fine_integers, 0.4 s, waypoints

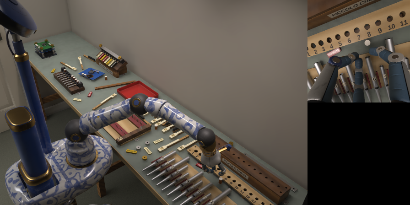R 493 -481 83, 31 1 -95, -70 -67 -24, 18, tips 0 -8 147, 29 17 147, -7 5 147. Base. Camera -314 -1132 1153, 48 67 -57, 80 -60 -2
49269,-48147,8252,-27186,12019,-4208,1808,0,-836,14726,2931,1715,14690,-742,471,14705,0,0,0

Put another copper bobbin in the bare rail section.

49672,-50002,6867,-27052,12238,-4483,1730,0,-807,14717,2898,1716,14696,-692,435,14685,-1,15,1
